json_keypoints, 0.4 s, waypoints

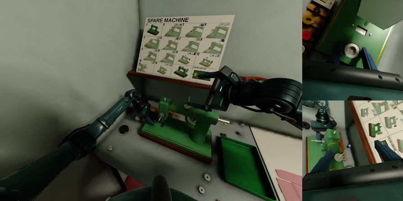R 479 -148 1139, 77 50 -40, 60 -34 72, 110. L 552 26 872, -6 -57 -82, -99 10 0, 47. Base. Head 4 36. Camera 116 6 1344, 80 6 -59, 7 -100 0
{"right": {"points": [387.2, -208.0, 1186.9, 439.9, -125.5, 1091.8, 518.3, -170.0, 1185.5]}, "left": {"points": [559.3, 94.0, 970.4, 519.1, 29.5, 871.7, 585.5, 22.7, 871.7]}, "base": [0.0, 0.0, 0.000], "head": [0.072, 0.633]}

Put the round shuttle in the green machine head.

{"right": {"points": [378.7, -224.9, 1188.7, 421.5, -152.4, 1081.3, 509.7, -193.1, 1167.7]}, "left": {"points": [563.0, 101.0, 991.4, 529.7, 31.0, 893.9, 596.4, 28.4, 895.9]}, "base": [-0.6, 0.3, 0.000]}
